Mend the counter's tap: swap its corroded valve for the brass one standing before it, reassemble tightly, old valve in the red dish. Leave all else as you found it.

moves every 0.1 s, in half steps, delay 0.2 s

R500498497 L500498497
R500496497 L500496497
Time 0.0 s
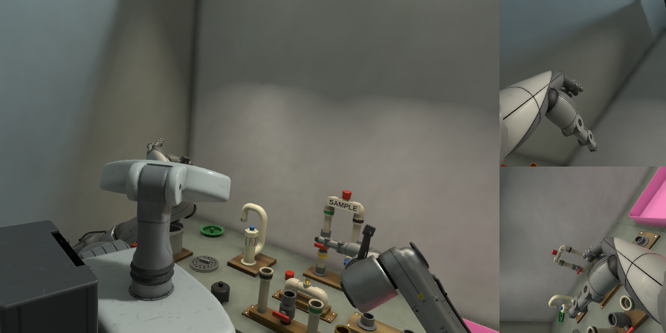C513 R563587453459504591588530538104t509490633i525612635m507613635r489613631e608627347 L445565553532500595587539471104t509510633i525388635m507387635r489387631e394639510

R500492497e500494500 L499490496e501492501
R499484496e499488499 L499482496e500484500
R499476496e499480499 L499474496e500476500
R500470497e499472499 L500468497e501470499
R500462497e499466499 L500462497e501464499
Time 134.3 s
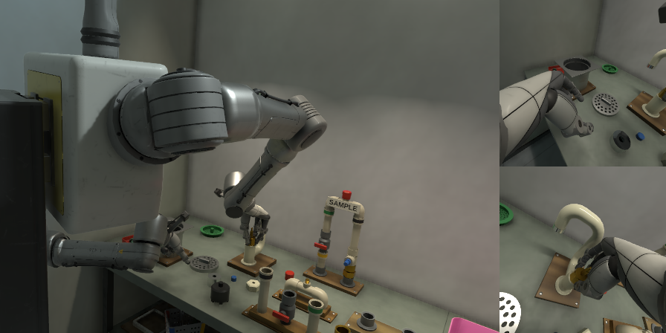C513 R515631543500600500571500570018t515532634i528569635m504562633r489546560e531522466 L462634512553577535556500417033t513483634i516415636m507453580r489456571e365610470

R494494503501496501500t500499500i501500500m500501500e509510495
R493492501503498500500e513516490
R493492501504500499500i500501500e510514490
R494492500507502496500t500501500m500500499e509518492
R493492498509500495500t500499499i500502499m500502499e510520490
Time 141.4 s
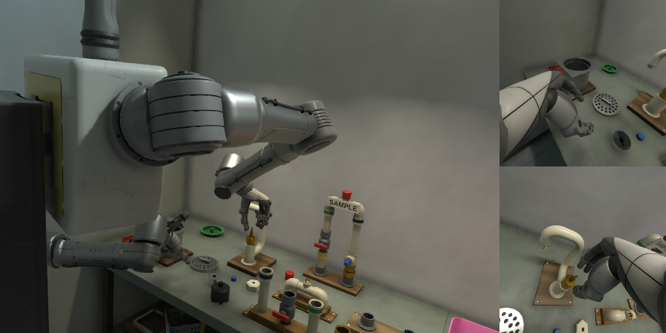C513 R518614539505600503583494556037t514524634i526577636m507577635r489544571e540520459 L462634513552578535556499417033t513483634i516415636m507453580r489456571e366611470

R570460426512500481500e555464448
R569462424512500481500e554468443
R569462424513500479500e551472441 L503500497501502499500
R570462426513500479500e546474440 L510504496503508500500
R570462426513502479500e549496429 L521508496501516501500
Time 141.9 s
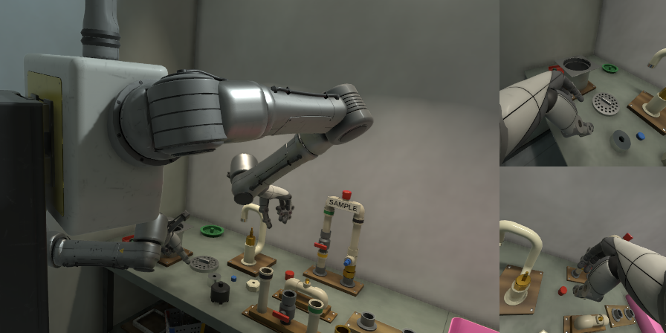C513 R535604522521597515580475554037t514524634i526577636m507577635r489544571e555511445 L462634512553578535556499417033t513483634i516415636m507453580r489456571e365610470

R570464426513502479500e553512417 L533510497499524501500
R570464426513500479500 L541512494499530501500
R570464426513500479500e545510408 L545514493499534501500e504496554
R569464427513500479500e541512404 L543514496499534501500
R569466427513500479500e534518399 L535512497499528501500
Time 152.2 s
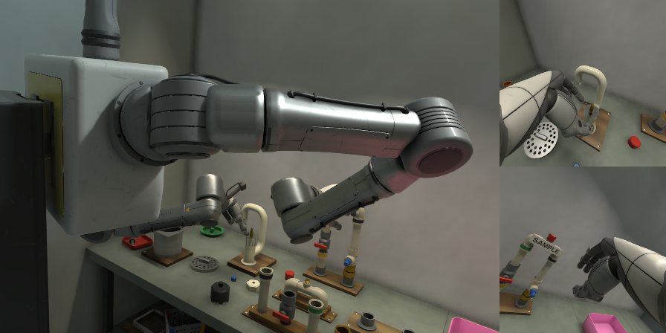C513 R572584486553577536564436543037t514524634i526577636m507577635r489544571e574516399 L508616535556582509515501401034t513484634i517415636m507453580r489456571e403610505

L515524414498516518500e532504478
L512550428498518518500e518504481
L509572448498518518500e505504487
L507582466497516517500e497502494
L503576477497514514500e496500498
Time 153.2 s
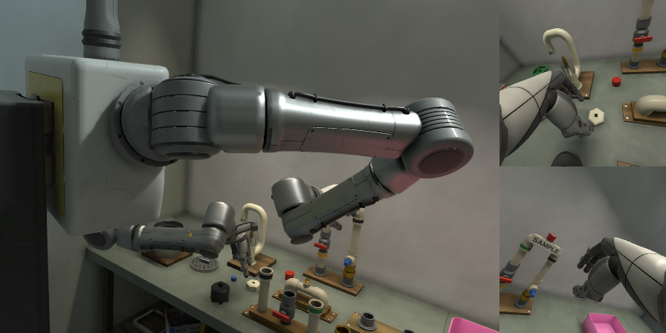C513 R572584486553577536564436543037t514524634i526577636m507577635r489544571e574516399 L512638510534594497492500400034t513484634i517415636m506453580r489456571e408611500

L500502500
L506516500
L511534500
L514544500
L517546500
L514540500
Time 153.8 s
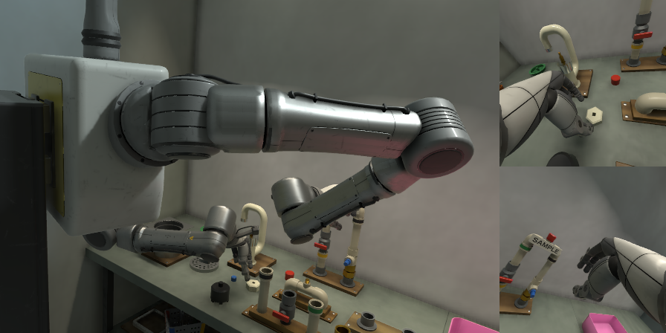C513 R572584486553577536564436543037t514524634i526577636m507577635r489544571e574516399 L514644510534594497492500400034t513484634i517415636m506453580r489456571e409612499

L510532502499502499500e508498506
L504518499
hold
L497498500
hold
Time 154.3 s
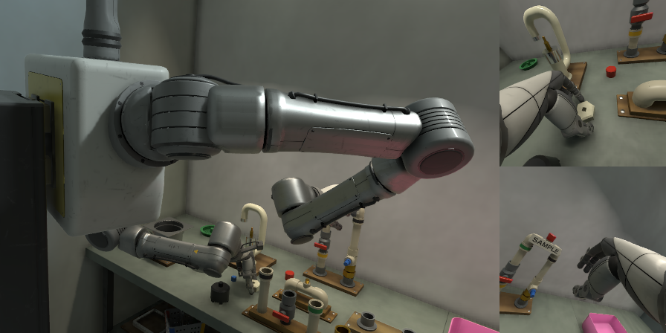C513 R572584486553577536564436543037t514524634i526577636m507577635r489544571e574516399 L518653510534594496491500400034t513484634i517415636m506453580r489456571e411612498

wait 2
Lt501497500i500503500
L497498500501500501500t501496500i500505500
hold
Lt501497500i500505500
Lt500497500i499505500
Lt500497500i499505500
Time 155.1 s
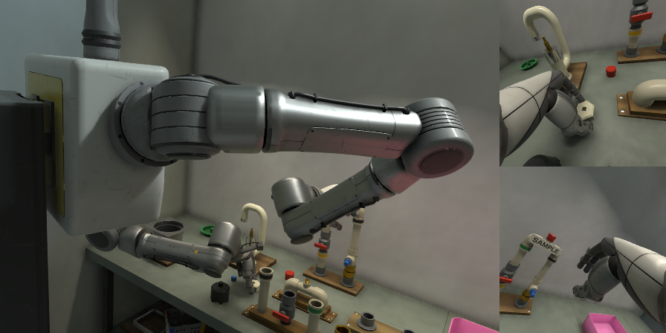C513 R572584486553577536564436543037t514524634i526577636m507577635r489544571e574516399 L518652510534594497491500400028t514480634i517419636m506453580r489456571e411612498

Lt501496500i500506500
L499496499499500499500t500499500i500502500
L497484500t501483496i502518495m500500498r500500498
L497468503t503466489i505534487m501500496r500500497
L497448506t505455482i507543480r500500497
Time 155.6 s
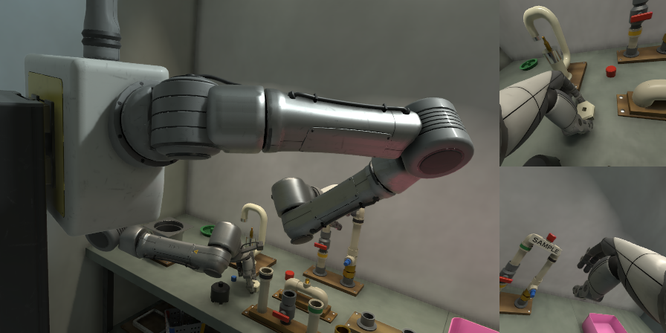C513 R572584486553577536564436543037t514524634i526577636m507577635r489544571e574516399 L518652510534594496491500400024t514478634i516423636m506453580r489456571e411612498

L498430510501502499500t505456482m500500497r500500497e511492520
L497414514t505455481i507543479m500500497r500500497e515488527
L495406518500504500500t505456482i507544479m500500497r500500497e520488527
L495404518t505457482m500500497r500499497e525488526
L495404524500504500500t505457482m500500497r500499497e529484528
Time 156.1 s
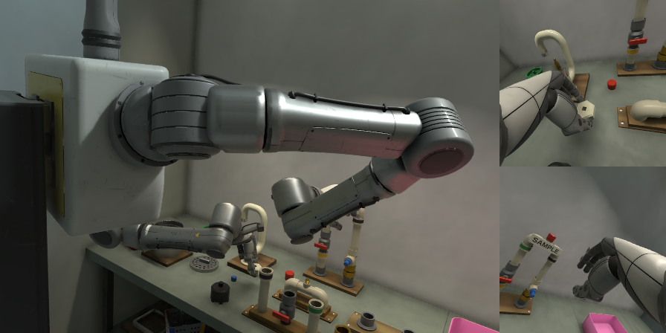C513 R572584486553577536564436543037t514524634i526577636m507577635r489544571e574516399 L517634513535594496490500401020t514475634i517424635m507453574r489456566e413610503

L495416541501504501500t505457482m500500497r500499497e522480537
L491434563501504501500t505457482m500500497r500499497e511478547
L486462582500504500500t505457482m500499497e491480552
L486484590500504500500t505457482r500499499e477480552
L486494585500504500500t505457482m500499499r500499499e476480545
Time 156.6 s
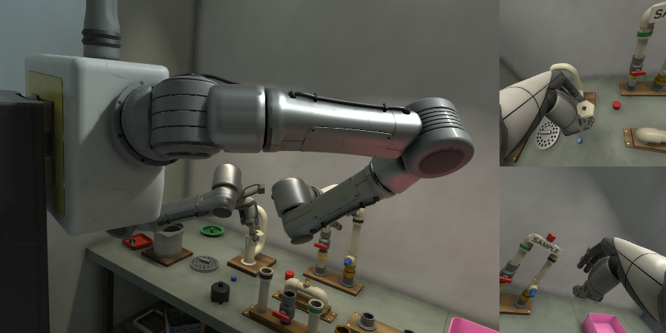C513 R572584486553577536564436543037t514524634i526577636m507577635r489544571e574516399 L516613525534594495486500401020t514475634i517424635m507453570r489455561e416605514

L488500572t505457482m500499499e478484538
L490510548t505457482
L495516527501500499500t505457482
L497512511t505457482
Lt505457482
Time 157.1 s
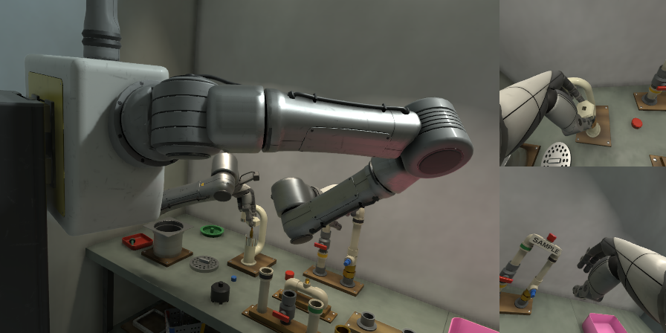C513 R572584486553577536564436543037t514524634i526577636m507577635r489544571e574516399 L514614543533594494483499401021t514475634i517424635m507451567r489454560e410602522

Lt505457482
Lt505457482
Lt505457482
L499500496t505457482
L499502496500502500500t504457482
L499506499t504457482
L497508500t504457482
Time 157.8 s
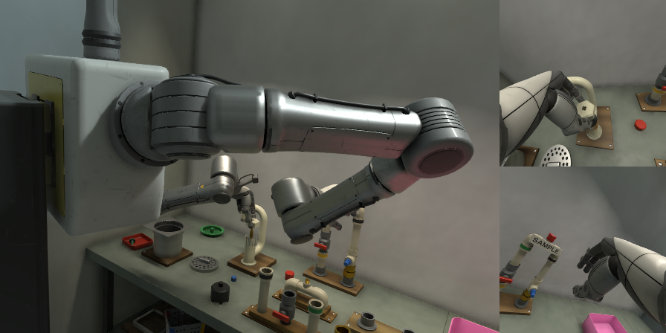C513 R572584486553577536564436543037t514524634i526577636m507577635r489544571e574516399 L514615544534594494483500401021t514475634i517424635m507451567r489454560e410602522

L497510500t504457482
L499514499t504457482
L497518497t504457482
L499520499t504457482
L499522499t504458482
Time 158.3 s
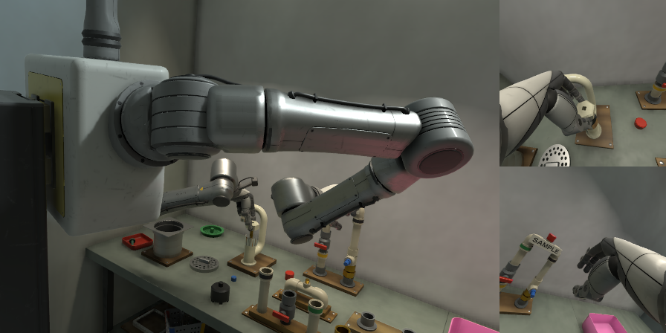C513 R572584486553577536564436543037t514524634i526577636m507577635r489544571e574516399 L514618544534594494482500402021t514475634i517424635m507451567r489454560e409603521

L499522499t504458482
L499520499t504458482
L499520499t504458482i508546478
L499518499t504458482
L499516499t504458483
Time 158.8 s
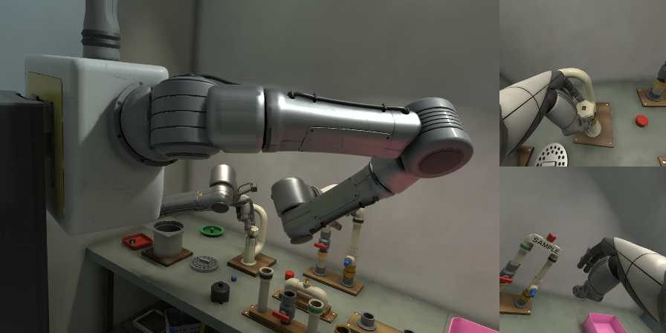C513 R572584486553577536564436543037t514524634i526577636m507577635r489544571e574516399 L514623544534594494482500402020t515474633i516423635m507451567r489454560e407604519

Lt504458483
Lt504458483i508546479
Lt504458483
Lt504458483
Lt504458483
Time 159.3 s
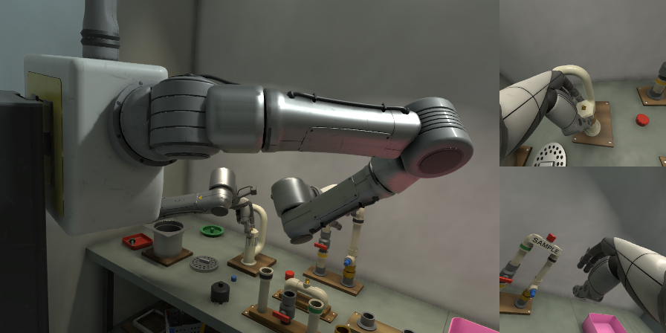C513 R572584486553576536564436543037t514524634i526577636m507577635r489544571e574516399 L514624544534594494482500402020t515474633i516423635m507451567r489454560e407604519

L500514500t504458483
L500518500t504458483
Lt503458483
Lt505458482i507545479
Lt505458482
Lt505457482
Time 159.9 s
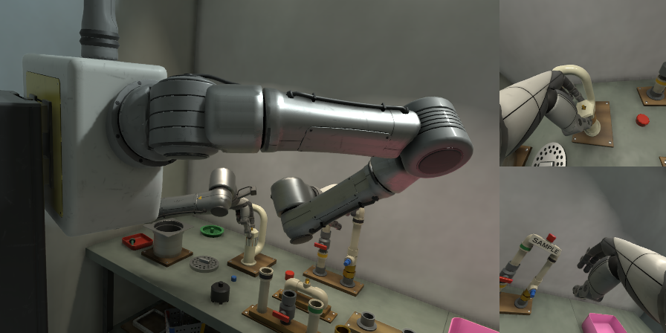C513 R572584486553576536564436543037t514524634i526577636m507577635r489544571e574516399 L514624544534594494483500402020t515474633i517423635m507451567r489454560e407604519

L499516499t503467488i505536487
L499506499t501488498i501513498e501496507
L499498499500500503500t500501500i501500500
L499498499i501500500
L499498499500500500500i500499500
Lt500499500
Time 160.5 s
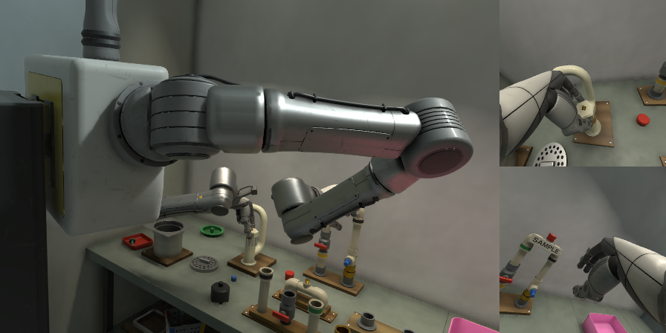C513 R572584486553577536564436543037t514524634i526577636m507577635r489544571e574516399 L514624544533594494483500402024t514477634i517422635m507451567r489454560e408603520

Lt500502500i500498500
Lt499507500i500493500m500501504r500501503
L497496500t499509500i500491500m500502507r500501506
L493482501t499505500i500495500m500502508r500501507
L489464500i500499500m500500507r500501506
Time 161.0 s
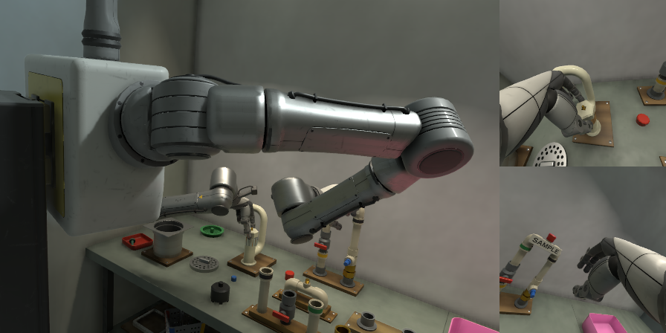C513 R572584486553577536564436543037t514524634i526577636m507577635r489544571e574516399 L514624544533594494483500402033t513483634i516414635m507453571r489455563e407603520

L483452497t500499500i500502500m500500505r500501505
L478448491500498497500r500501504
L470464474499496496500m500500502r500501502e486504494
L462484451500494494500e475514477
L451500431500492492500e463524455
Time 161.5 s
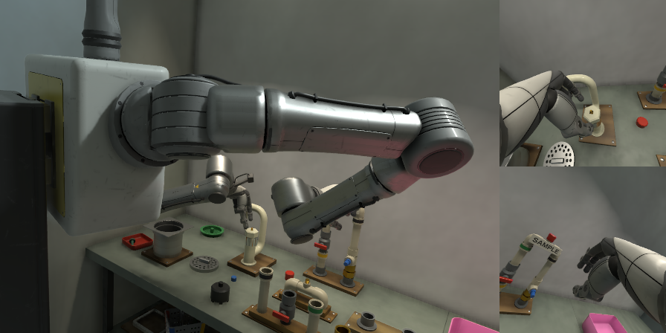C513 R572584486553577536564436543037t514524634i526577636m507577635r489544571e574516399 L509613542535593494484500401033t513484634i517414635m507453579r489456571e406603520

L446510419499490490500e454530439
L451538428497488489500e444528435
L462568445499488487500e437524436
L473590462499488487500e439516442
L482596475499488490500e449510449
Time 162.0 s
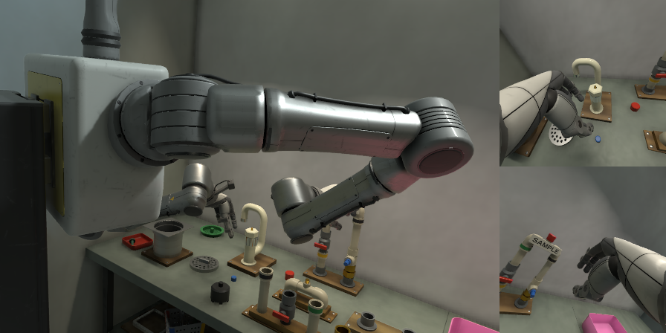C513 R572584486553577536564436543037t514524634i526577636m507577635r489544571e574516399 L497620524545589498494501400033t513484634i517415635m507453580r489457571e391610505

L486586483499490490500e463506461
L489568486499494493500
L492538491499496496500
hold
hold
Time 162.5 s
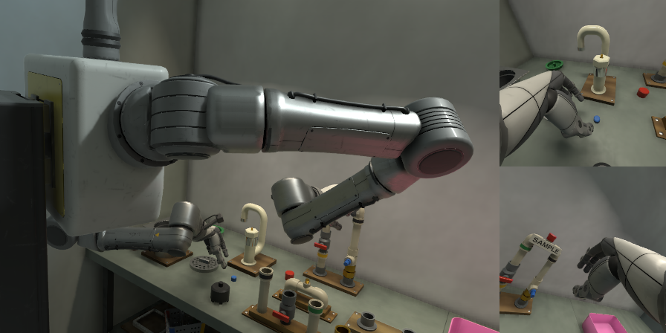C513 R572584486553577536564436543037t514524634i526577636m507577635r489544571e574516399 L494640520551586501502500400033t513484634i517415635m507453580r489457571e382612495

L499498499
L500500500i500502500
L506510500t501497500i500505500
L513522499t501493500i500508500
L518530499t502490500i500510500
L520532501t502491500i500505500
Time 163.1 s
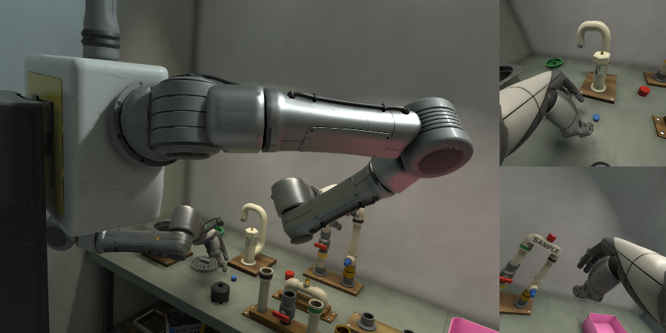C513 R572584486553577536564436543037t514524634i526577636m507577635r489544571e574516399 L496643520551586501502500400028t513481634i517420635m507453580r489457571e383612494

L520532501t500498500i499504500e520500506
L518530499t500499500
L514526500t500499500i501504499
L511520500t501484497i503516496m500500498r500500498
Lt500499500i500500501m499500500r500500501
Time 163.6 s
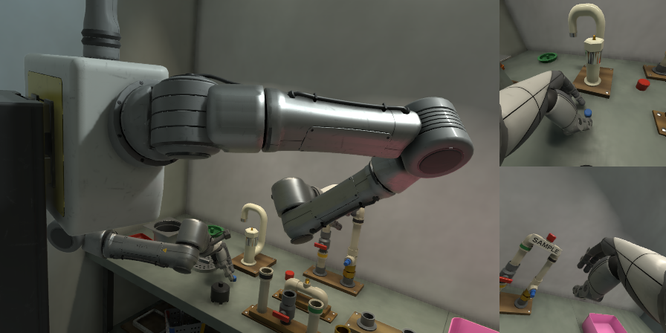C513 R572584486553577536564436543037t514524634i526577636m507577635r489544571e574516399 L501652520551586501502500400017t515473634i516427635m507453580r489457571e388613494

Lt500495499i500503499r500499500
L497498500t499506502i498492502m500500501r500500501
Lt499504501i499495501
Lt500502501i499498501
Lt500497501i500505500
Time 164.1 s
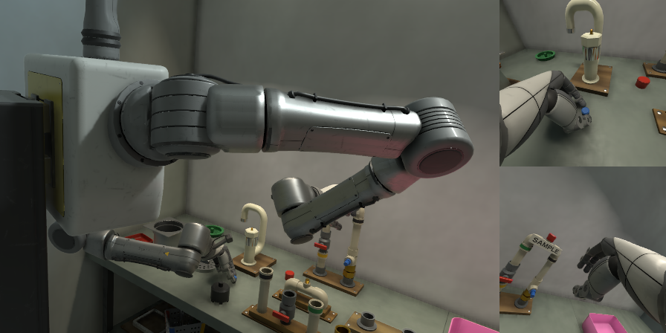C513 R572584486553577536564436543037t514524634i526577636m507577635r489544571e574516399 L502653520551586501502500400012t515469634i516428636m507453580r489456571e389613494

Lt501496501i500506500
Lt501495500i501506500
Lt501493500i501506500
Lt501493500i500506500
Lt500496499i500504499
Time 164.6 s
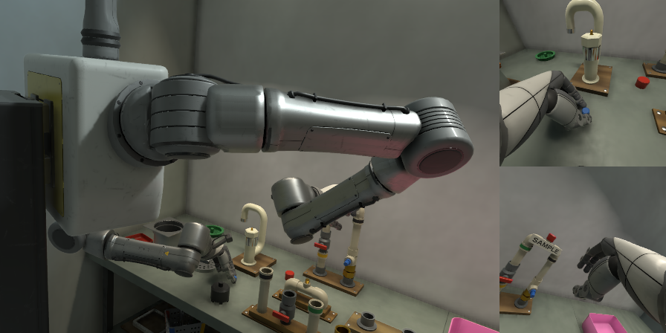C513 R572584486553577536564436543037t514524634i526577636m507577635r489544571e574516399 L502653520551586501502500400006t516466635i517435636m507453580r489457571e389613494

Lt501491497i501509497m500500498r500500498
L500500500t501486495i502514495m500500496r500500497
L499486501t502484494i503514494r500500497
L499466501t501487496i502512496m500500497r500500497
L501440504t500491497i501507497m500500497r500500497e508498514
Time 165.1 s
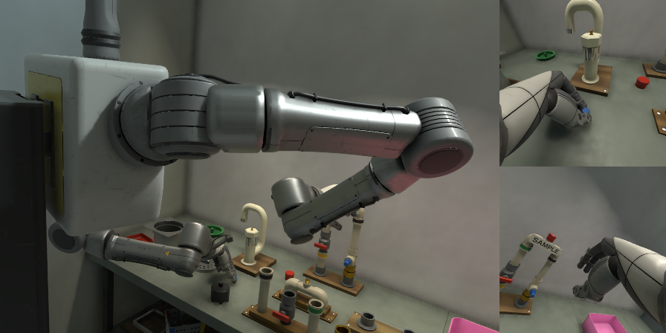C513 R572584486553577536564436543037t514524634i526577636m507577635r489544571e574516399 L502652520551586501502500400003t516465635i517437636m507453577r489457568e389613494

L504418507t500493498i500506498m500500497r500500497e516496520
L504404510t500493498i501507498m500500497r500499497e523496522
L504400513t500491497i501509497m500500497r500499497e532496522
L507396516t501489497i502510497m500500497r500499497e540496525
L509400521t501488497i502512496m500500497e547494530
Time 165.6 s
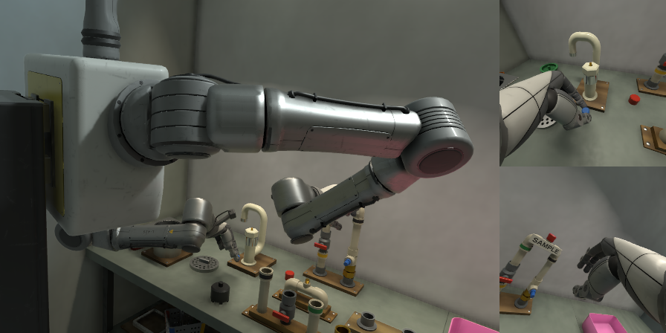C513 R572584486553577536564436543037t514524634i526577636m507577635r489544571e574516399 L503630523552586501502500400004t516465634i517436635m507453572r489456564e393612498

L520424542t501487496i502513496m500499497r500499498e548488540
L529452563t501488496i502512496e545482548
L532476574t500490497i501510497r500499499e537480548
L531494573501500499500t500491498i501509497r500499499e529482542
L523506553t500490498i501510497
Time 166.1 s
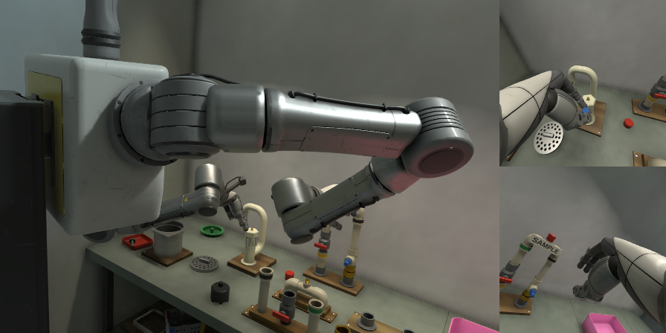C513 R572584486553577536564436543037t514524634i526577636m507577635r489544571e574516399 L510613536551586501502499400004t516464634i517436636m507452568r489454561e405608509

L513514531t501488497i502512496
L504512513t501486496i502513496
Lt500491497i501509497
Lt500493498i501506498r500500501
Lt500493498m500500501
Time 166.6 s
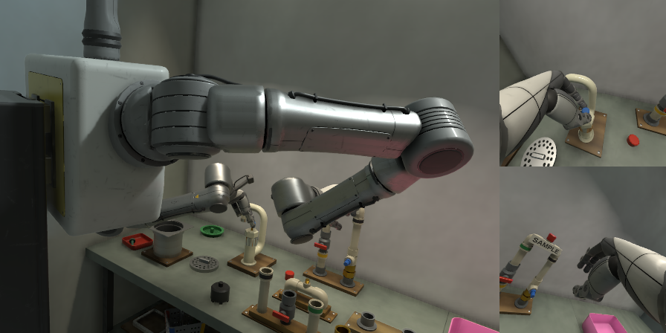C513 R572584486553577536564436543037t514524634i526577636m507577635r489544571e574516399 L513615544552586501502500400004t516465634i517436636m507452568r489454560e406607512

Lt500493498r500501502
L497500500t500493498m500500502
L499502501t500493498
L499504501t500493498
L497506500t500493498i501507498
L497508497t500493498
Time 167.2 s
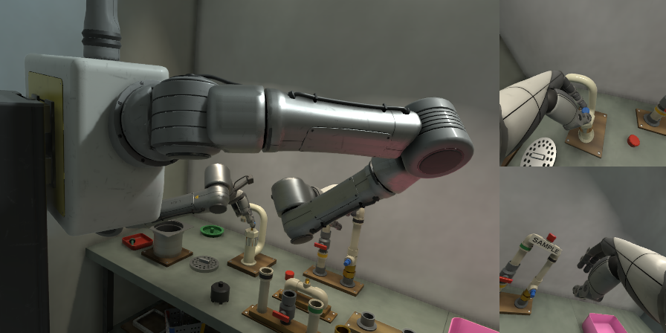C513 R572584486553577536564436543037t514524634i526577636m507577635r489544571e574516399 L514616545552586501502500400005t516465634i517436635m507452570r489455562e406607512

L499508499t499493498
L499508499t499493498
L497508500t499493498
L497508500t499493498
L497508500t499493498
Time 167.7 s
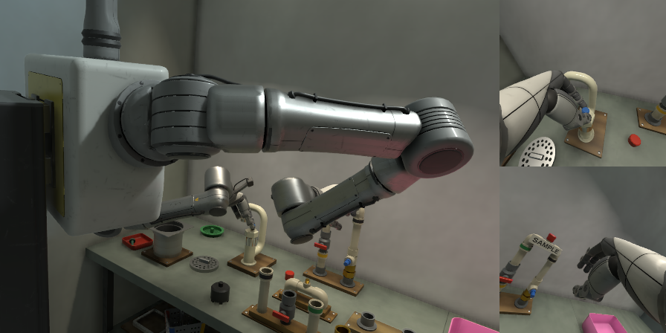C513 R572584486553577536564436543037t514524634i526577636m507577635r489544571e574516399 L513618544552586501502500400005t516465634i517436635m507452570r489455562e405608511

Lt499491498i501508498
Lt500490497i502510497m500500499r500499499
L500504500t500489497i502511496m500500498
Lt500488497i502513496
Lt500490498i501510497
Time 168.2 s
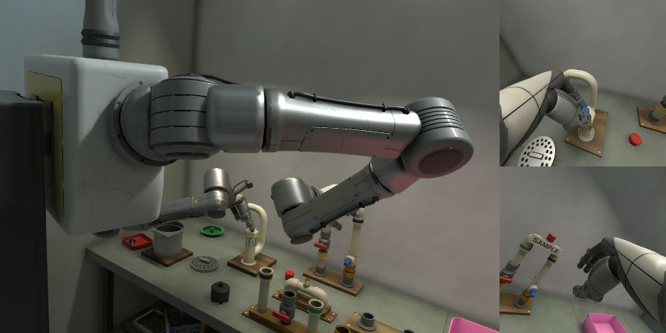C513 R572584486553577536564436543037t514524634i526577636m507577635r489544571e574516399 L513619544552585501502500400004t516464634i518436635m507452569r489454561e405608511

L500500500t500497499i500503499m500500501
L500496500500500503500t500501500i500499500
hold
L499496499501500499500i500499500
Lt500500499i500499500
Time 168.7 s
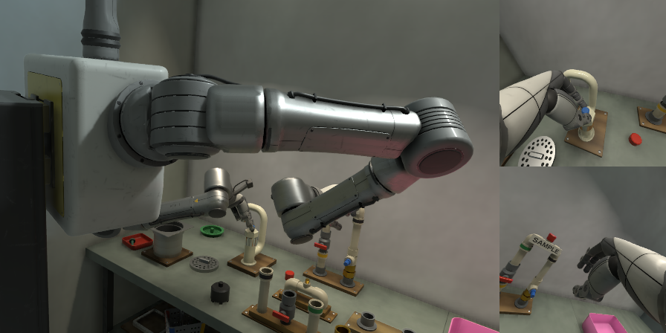C513 R572584486553577536564436543037t514524634i526577636m507577635r489544571e574516399 L513619544551586501502500400006t516466634i517435636m507452569r489454561e406608511

L497498500500500500500t500503500i500497500
Lt499507500i500493500m500500502r500501503
L499496499t499506500i499493500r500502506
L499488499t499502500m500503505r500503507
L497480497m499501504r500501505e505494509
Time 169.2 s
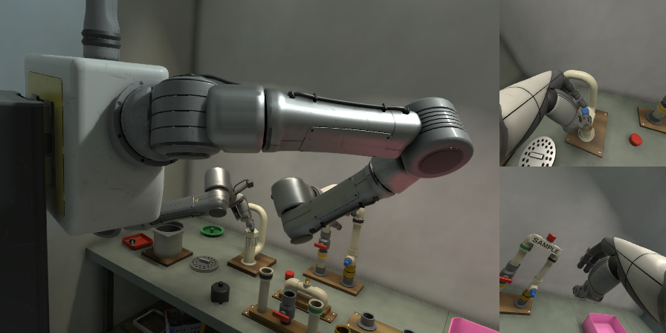C513 R572584486553577536564436543037t514524634i526577636m507577635r489544571e574516399 L513619545551586501502500400014t515471634i517430636m507452571r489454563e406608511

L497480489r500501504e505496506
L498486477m500500502e507502496
L499492473m500500502e507506490
L498498474m500500502e505504490
L499504484m500500502
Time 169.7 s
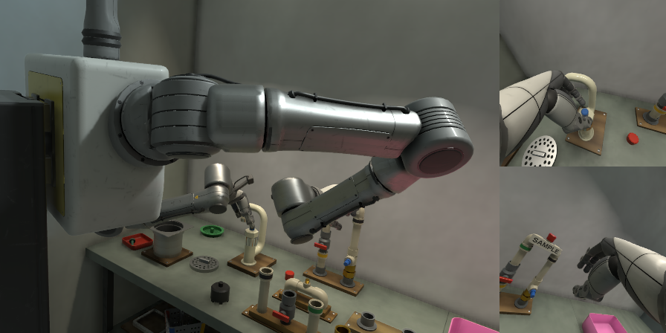C513 R572584486553577536564436543037t514524634i526577636m507577635r489544571e574516399 L513615541551586501502500400015t515472634i516426636m507454576r489457571e407608511

L499510493m500500502
L499514499m500500502
L499520499m500500502
L499524499i499501500m500499502
L499528499
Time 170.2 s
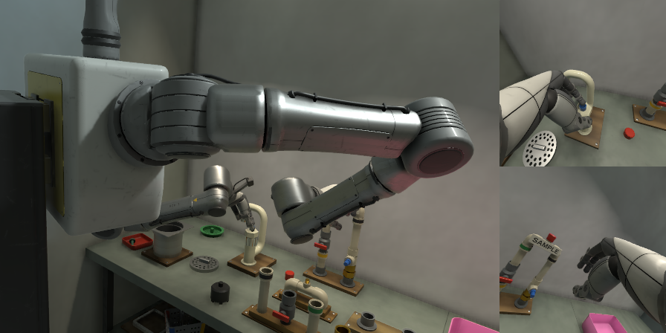C513 R572584486553576536563436543037t514524634i526577636m507577635r489544571e574516399 L513616539552585502502501400015t515472634i517427635m507454579r489457571e406608509

hold
hold
Li497500501
Li497499501
L500524497t500503500i497496501
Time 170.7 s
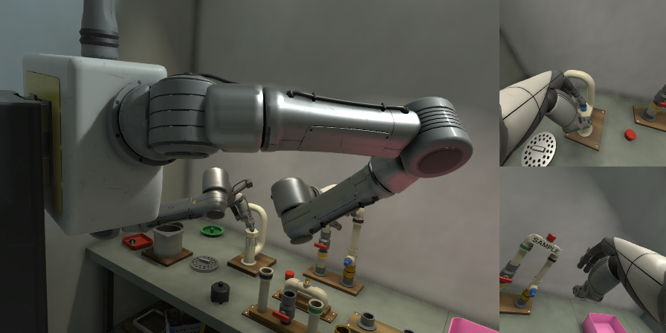C513 R572584486553576536564436543037t514524634i526577636m507577635r489544571e574516399 L513616539552585504502503400015t515472634i517428635m507453580r489457571e406608509

L500510497t499506500i496491501
L500492497t499509500i496486500
L494476500t499508500i496484500
L486460500497500497500e504494513
L472442496499500493500i501500500e491494514
L462430498500500486500i502504500e480498508
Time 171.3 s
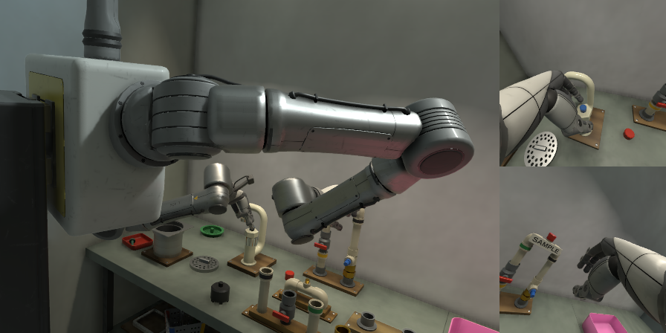C513 R572584486553577536564436543037t514524634i526577636m507577635r489544571e574516399 L512611539552585501502501400033t513482634i514412635m507453580r489457571e407608510

L456428497501500477500i502504500e466502499
L456432497499500473500i501502500e456504495
L460442499499500476500e461502493
L469456499501500480500e470502495
L483476500e483500497
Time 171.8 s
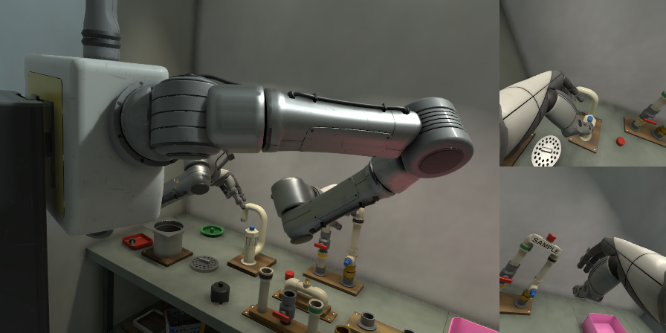C513 R572584486553577536564436543037t514524634i526577636m507577635r489544571e574516399 L502593538567574501502500400032t513483634i516416635m507453580r489457571e398608510

Le497500500
hold
hold
hold
hold
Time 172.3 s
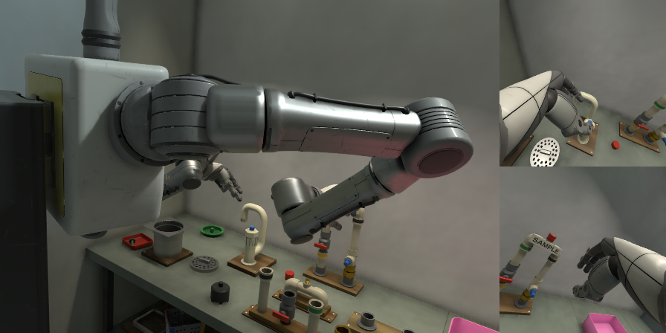C513 R572584486553577536564436543037t514524634i526577636m507577635r489544571e574516399 L501590538570571501502500400032t513483634i516416635m507453580r489457571e396608509

hold
hold
hold
hold
hold
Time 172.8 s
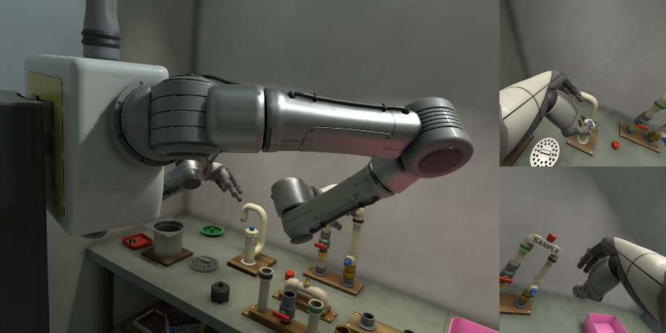C513 R572584486553577536564436543037t514524634i526577636m507577635r489544571e574516399 L501590538570571501502500400032t513483634i516416635m507453580r489457571e396608509

hold
hold
hold
hold
hold
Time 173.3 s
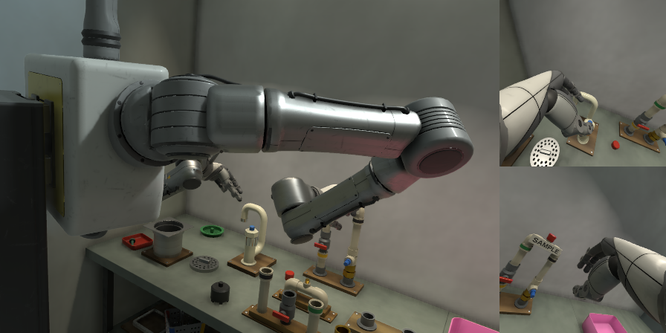C513 R572584486553577536564436543037t514524634i526577636m507577635r489544571e574516399 L501590538570571501502500400032t513483634i516416635m507453580r489457571e396608509

done
